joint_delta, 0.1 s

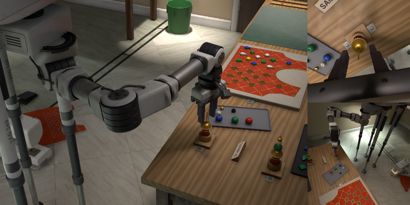R joints 34 98 -86 111 -82 91 -80, 672 174 107, 1 0 -100, -40 -92 -1, 43. Torso joints 545. Camera 977 -890 907, -35 75 -56, 91 42 0

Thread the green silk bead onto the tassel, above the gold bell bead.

R495534544479546533493500
